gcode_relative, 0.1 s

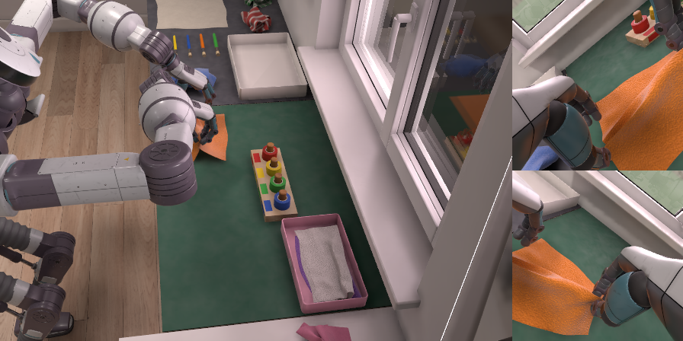R 623 240 81, -1 0 -100, 98 22 -1, 0, tips 21 52 152, 29 70 154, 6 69 153. L 604 445 49, -1 4 -100, -100 -1 0, 52, tips 21 -22 153, 30 -94 154, 6 -94 154. Base. Camera 675 -1175 1287, 7 72 -69, 100 -6 4

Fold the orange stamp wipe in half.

T1 G91 G1 X-0.4 Y-0.2 Z3.0
T2 G91 G1 X0.0 Y0.0 Z0.0 A0.0 B0.0 C0.0 S51.7
